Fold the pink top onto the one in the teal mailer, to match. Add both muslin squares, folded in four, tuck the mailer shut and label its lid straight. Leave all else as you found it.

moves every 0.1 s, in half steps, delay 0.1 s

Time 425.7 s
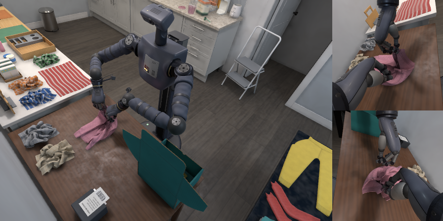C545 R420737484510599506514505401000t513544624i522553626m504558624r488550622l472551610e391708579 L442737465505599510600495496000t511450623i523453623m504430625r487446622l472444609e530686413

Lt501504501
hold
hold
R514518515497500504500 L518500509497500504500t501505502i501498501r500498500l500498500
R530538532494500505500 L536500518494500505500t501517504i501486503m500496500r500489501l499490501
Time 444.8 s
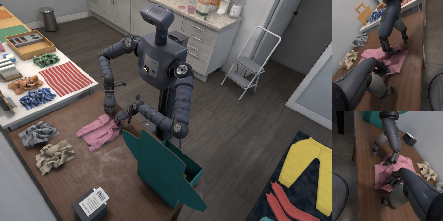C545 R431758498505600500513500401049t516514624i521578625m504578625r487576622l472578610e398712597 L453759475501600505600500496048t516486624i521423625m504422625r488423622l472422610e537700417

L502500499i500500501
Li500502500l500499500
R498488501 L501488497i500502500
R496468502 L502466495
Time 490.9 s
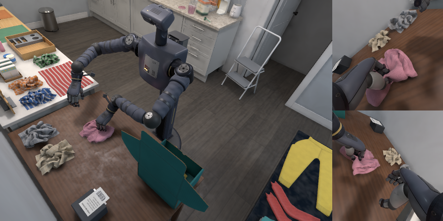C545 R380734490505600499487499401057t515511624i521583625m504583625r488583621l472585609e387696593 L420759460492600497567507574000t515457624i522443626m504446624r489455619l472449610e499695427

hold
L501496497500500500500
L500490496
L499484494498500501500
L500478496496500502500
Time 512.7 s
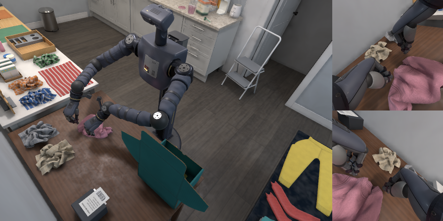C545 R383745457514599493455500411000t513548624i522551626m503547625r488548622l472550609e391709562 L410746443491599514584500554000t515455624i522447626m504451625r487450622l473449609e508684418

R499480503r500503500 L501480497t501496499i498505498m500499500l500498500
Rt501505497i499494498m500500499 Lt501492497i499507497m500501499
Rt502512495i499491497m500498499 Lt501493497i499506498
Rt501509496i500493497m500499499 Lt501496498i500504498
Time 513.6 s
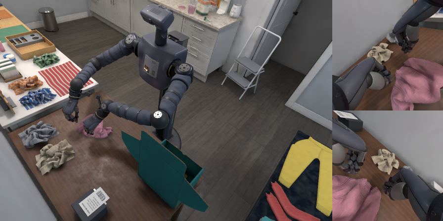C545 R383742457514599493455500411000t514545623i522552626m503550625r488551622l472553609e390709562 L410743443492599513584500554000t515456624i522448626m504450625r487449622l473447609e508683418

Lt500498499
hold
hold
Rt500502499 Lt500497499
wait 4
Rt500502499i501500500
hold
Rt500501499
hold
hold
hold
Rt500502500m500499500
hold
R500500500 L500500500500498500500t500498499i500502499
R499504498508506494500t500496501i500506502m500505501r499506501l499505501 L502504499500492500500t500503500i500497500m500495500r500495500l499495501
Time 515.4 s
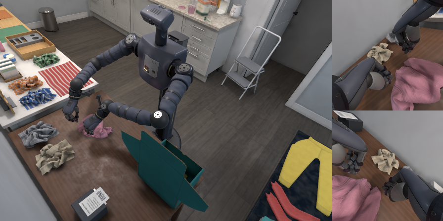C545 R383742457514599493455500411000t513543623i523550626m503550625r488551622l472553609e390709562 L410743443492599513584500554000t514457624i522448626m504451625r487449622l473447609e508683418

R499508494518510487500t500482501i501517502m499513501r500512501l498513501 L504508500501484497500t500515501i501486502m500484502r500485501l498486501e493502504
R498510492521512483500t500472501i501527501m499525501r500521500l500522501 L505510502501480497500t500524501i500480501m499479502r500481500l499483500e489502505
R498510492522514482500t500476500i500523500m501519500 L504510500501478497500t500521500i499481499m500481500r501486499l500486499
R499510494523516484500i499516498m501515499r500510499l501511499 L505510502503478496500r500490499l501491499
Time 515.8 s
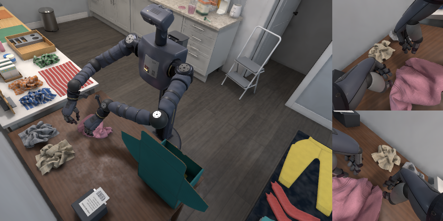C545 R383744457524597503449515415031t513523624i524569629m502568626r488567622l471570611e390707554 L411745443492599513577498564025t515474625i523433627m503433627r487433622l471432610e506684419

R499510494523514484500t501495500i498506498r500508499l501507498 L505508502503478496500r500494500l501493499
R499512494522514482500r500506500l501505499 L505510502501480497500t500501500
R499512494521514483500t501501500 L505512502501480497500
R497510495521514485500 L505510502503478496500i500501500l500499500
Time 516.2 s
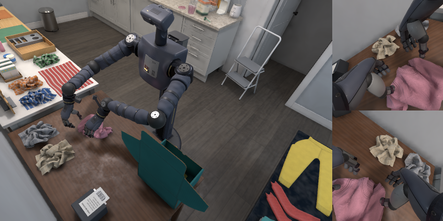C545 R383746456538591516443536426049t514514624i522578626m504578625r488577622l472580609e392704544 L412747443492599513566496575041t514481624i521425625m504426625r487426622l472424609e504686421

R497510495521514485500 L505508502503480496500t501499500
R498506496513508491500i499499499 L503506501501488497500
R502502499505502497500
R501500502t501501501
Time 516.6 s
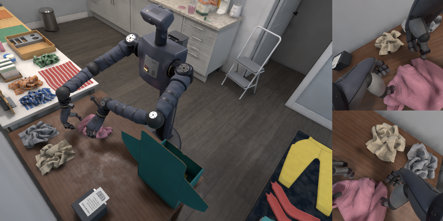C545 R383748455547585524442550436048t514515624i521578625m504578625r488578622l473580609e393702538 L413749443492599513556493583040t515481624i521426625m504426625r487426622l472423609e503688422

L501500502
hold
hold
R503512501501500502500 L501514502
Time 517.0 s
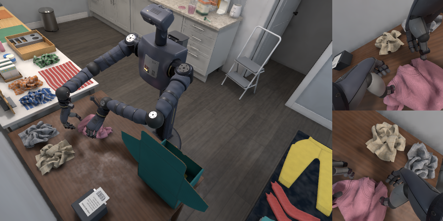C545 R383748455547585524442550436047t515516625i521577625m504578625r488578622l473580609e393702538 L413749443492599513556493582039t515481624i521426625m504426625r487426622l472423609e503688422

R504522503504498503500 L501526502
R506528504504496503500 L501532502500498500500e498510505
R504526503502496504500 L501530502
R504526504503498505500 L501530502
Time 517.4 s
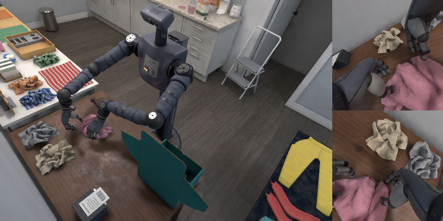C545 R384753456545585526442550436047t515516625i521577625m504578625r488578622l473580609e394704537 L413754444492599513556493583039t515481624i521426625m504426625r487426622l472423609e502690423

R504524504504498504500 L503528501
R504514503 L501518502
hold
R500500500
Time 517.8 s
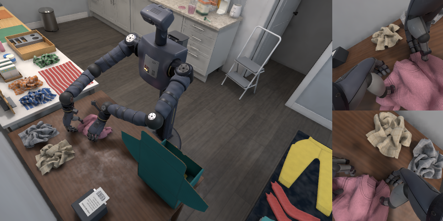C545 R384757456543586529442550436047t515516625i521577625m504578625r488578622l473580609e395705537 L413759444492599513556493583039t515481624i521426625m504426625r487426622l472423609e502692424

hold
Lt500500501
L500502500
L500504500
Rm501500500 L501506502t499500500
L501508502
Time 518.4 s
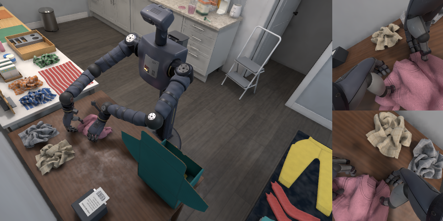C545 R384757456543586529442550436046t515516625i521577625m504578625r488578622l473580609e395705537 L413759444492599513556493583039t515481625i521426625m504426625r487426622l472423609e502693424

hold
hold
hold
Lt500494500i500505500m500504501r500505500l500506500
hold
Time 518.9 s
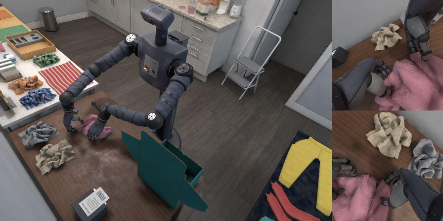C545 R384757457543586529442550436047t515516625i521577625m504578625r488578622l473580609e395705537 L413760444492599513555494583038t515480625i521427625m504427625r487426622l472425609e502693424

Lt500494500i500505500m500505500r500506500l500506500
Lt500494500i500505500m500505500r500506500l500505500
Lt500494500i500505500m500505500r500506500l500505500
Lt500493499i500505500m500505500r500506500l500505500
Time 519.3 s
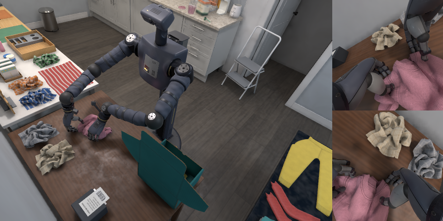C545 R384757457543586529442550436047t515516625i521577625m504578625r488578622l473580609e395705537 L413760444492599513556494583027t515475625i521433626m504432625r487434622l472431609e502693424

Lt500493499i500505500m500505500r500506500l500505500
Lt500493499i500505500m500505500r500506500l500505500
Li500506500m500505500r500506500l500505500
Lt500495500i500506500m500505500r500506500l500505500
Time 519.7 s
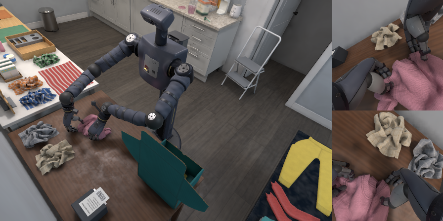C545 R384757457543586529442550436047t515516625i521577625m504578625r488578622l473580609e395705537 L413760444492599513556493583015t515470625i521440626m504439625r487442622l472439609e502693424

Lt500495500i500506500m500505500r500506500l500505500
Lt500494500i499507500m500505500r500506500l500505500
L502506499t500499499i499507499m500505500r500506499l500505500
Li500508498m500505500r500506499l500505500
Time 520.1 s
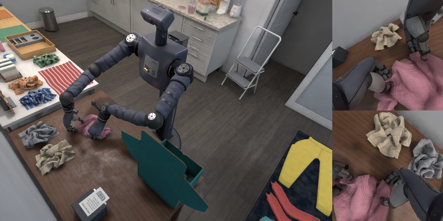C545 R384757457543586529442550436047t515516625i521577625m504578625r488578622l473580609e395705537 L413759444492599513556493583008t515468625i521446626m504445626r487449622l472445609e502693424

Li500507498m500505500l500505500
Lm500506500l500505500
Lm500506500
Lt501483496i499508497m501504498
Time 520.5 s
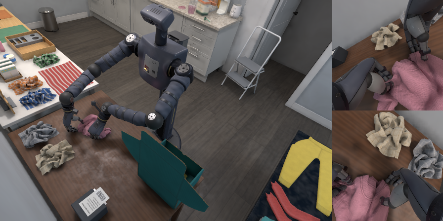C545 R384757457543586529442550436047t515516625i521577625m504578625r488578622l473580609e395705537 L413760444492599513556493583004t515470624i521450625m504451626r487453621l472451609e502693424

L501508502t503467487i498516493m501507495
Lt506455477i497523488m501511493
Li497524487m501512493
Lt506457477i497525487
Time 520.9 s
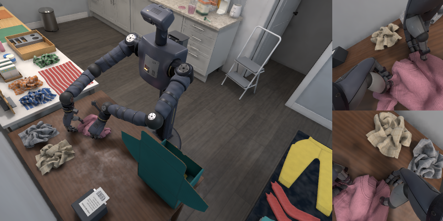C545 R384756457542586529442550436047t515516625i521577625m504578625r488578622l473580609e395705537 L413760445492599513556493583001t515466624i521450626m506450626r487453621l472451609e502693424

L502506499m500513493
Lt506457477
Lt506457476i496526486m502514493
L502508499t506456476
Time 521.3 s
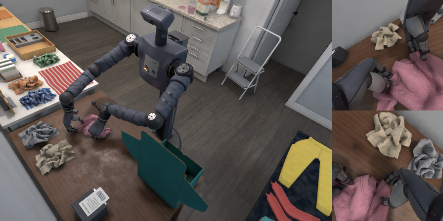C545 R384757457543586529442550436047t515516625i521577625m504578625r488578622l473580609e395705537 L413760445492599513556493583000t515466624i522450626m503451626r487453621l472451609e502693424

L503508501
Lm501514492
L503508501
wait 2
L504508503
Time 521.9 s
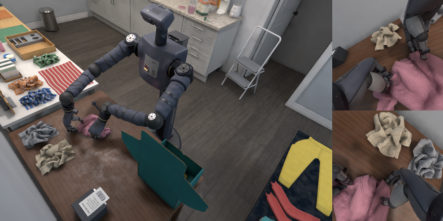C545 R384757457543586529442550436047t515516625i521577625m504578625r488578622l473580609e395705537 L413760445492599513556494583000t516465624i522450626m504451626r487453621l472451609e502693424

hold
hold
L504508503
hold
hold
L504510503
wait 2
R503502501
R504502504
R505502506
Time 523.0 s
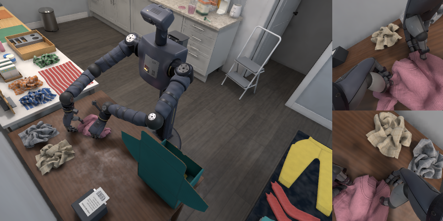C545 R384757457543586529442550436047t515516625i521577625m504578625r488578622l473580609e395705537 L413760445492599513556494583000t516465624i522450626m504451626r487453621l472451609e503693424

R505502506m499500500
hold
R501500502500500500500
Rm500501501
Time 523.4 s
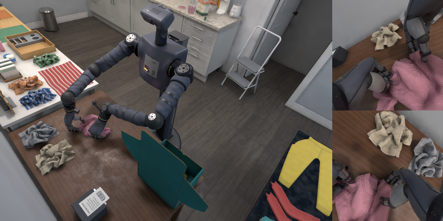C545 R386757458542586529442550436046t515516625i521577625m504577625r488578622l473580609e395706539 L413760445492599513556494583000t516465624i522450626m504451626r487453621l472451609e503693424

hold
Rt500504499i500497500m500496500r500496500l500497500
Rt500505500i500496501m500495500r500495500l500496500
Rt500505500m500495500r500495500l500496500
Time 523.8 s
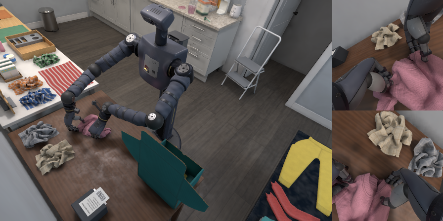C545 R386757458542586528442550436041t515519624i521575625m504574625r488575622l473578609e395706539 L413760445492599513556494583000t516465624i522449626m504451626r487453621l472451609e503693424

Rt500504500i500495500m500495500r500494500l500496500
Rt500504500i500493500m500495500r500495500l500496500
Rt500504500i500493500m500495500r500494500l500496500
Rt500504500i500494500m500495500r500494500l500495500
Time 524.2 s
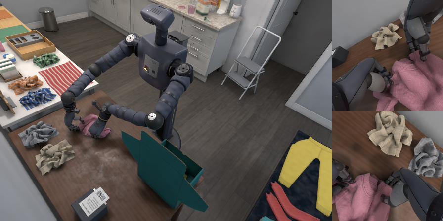C545 R386757458542586529442550436031t515523624i521569626m504569625r488569622l472574609e395706539 L413760445492599513556494583000t516465624i522450626m504451626r487453621l472451609e503693424

Rt500504500i500493500m500495500r500494500l500495500
Rt500504500i500493500m500495500r500494500l500495500
Rt499504500i500493500m500495500r500494500l500495500
Rt499505500i500493500m500495500r500494500l500495500
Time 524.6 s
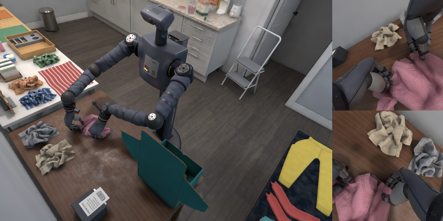C545 R386757458542586529442550436018t515528624i521560626m504562626r488561622l472567609e395706539 L413760445492599513556494583000t516465624i522450626m504451626r487453621l472451609e503693424

Rt500505500i500493500m500494500r500494500l500495500
Rt500505500i500493500m500494500r500494500l500494500
Rt500505500i500492499m500494500r500494500l500494500
Rt500506500i500492498m500494500r500494500l500494500
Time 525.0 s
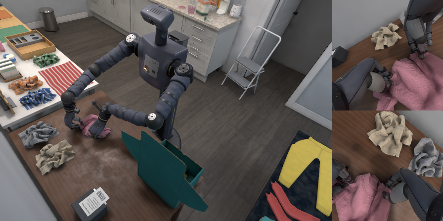C545 R386757458542586529442550436007t515533625i521554627m504556626r488554622l472561609e395706539 L413760445492599513556494583000t516465624i522450626m504451626r487453621l472451609e503693424

Rt500506499m500494499r500494499l500494500
Rt500508499m500494499l500494500
Rt501511497i500494498m500497499l500493500
Rt503527489i498485493m501493496r500499500
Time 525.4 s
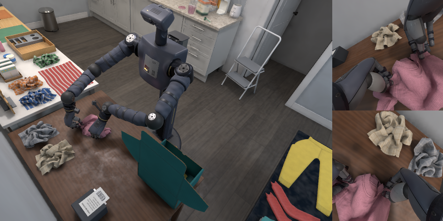C545 R386757458542586529442550436001t515535625i521551626m503551626r487548621l472552610e395706539 L413760445492599513556494583000t516465624i522450626m504451626r487453621l472451609e503693424

Rt505541478i497477488m501489493
Rt506544475i494475487m501487493
Ri492478488
Ri495475487
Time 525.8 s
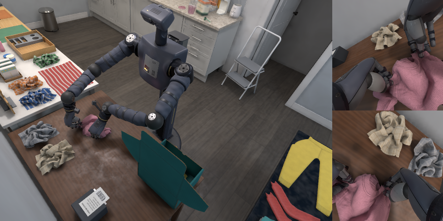C545 R386757458542586529442550436000t515539624i523550626m508552626r487547621l472549609e395706539 L413760445492599513556494583000t516465624i522450626m504451626r487453621l472451609e503693424

hold
Ri495474486
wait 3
R498492501496500502500 L503498501502504499500
R499482503494500505500 L502488499502508499500
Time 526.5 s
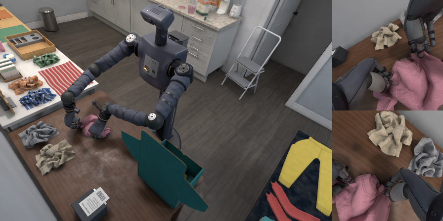C545 R386757458542586528442550436000t515539624i522550626m508552626r487547621l472549609e395706539 L413760445492599513556493583000t516465624i522450626m504451626r487453621l472451609e503693424

R499476503492500506500 L500480496500510500500
R500476504494500505500 L500474496500510500500t504462481i496523488m501513493
R500478504495500507500 L500472496500510500500t503469487i497519491m501510494
R499478503495500507500 L498474496500510500500t501477492i498515494m500508496
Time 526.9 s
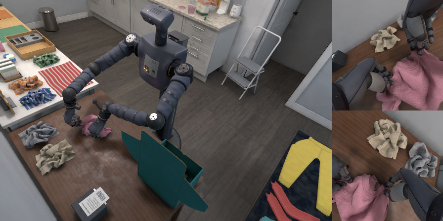C545 R385752458538589524440544433000t515539624i522550626m508552626r487547621l472549609e393706543 L414755444494599514562493578000t516465624i522449626m504451626r487453621l472451609e504691423

R499478503494500505500 L498476496500510500500
R499478503494500505500 L498476496502508499500
R501486502 L501484497t501475491i493510496
R501494502498500501500 L502494499500502500500
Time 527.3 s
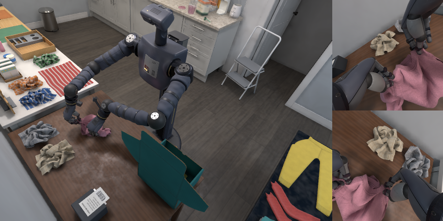C545 R385747459534592520438538431000t515539624i522550626m508552626r487547621l472549609e392705546 L413750444495599515567492574000t515467625i524453625m502451626r487453621l472451609e505687421

hold
Li499512495
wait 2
R500500500
hold
R500496500498498501500 L500496500
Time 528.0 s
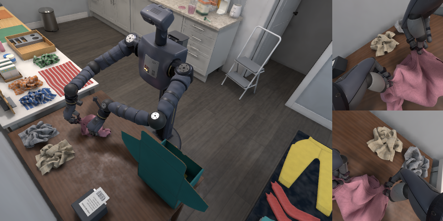C545 R385747459534592519438537431000t515539624i522550626m508552626r487547621l472549609e392705546 L413750444495599515567492574000t513467625i521452625m502452626r487453621l472451609e506687420

R500474504490492507500 L500478496499508503500
R498452510483486511500 L499456489497514504500e512470485
R500440513479484513500e480486544 L501444488496516504500e515462481
R500440513478484513500 L501442488497518504500
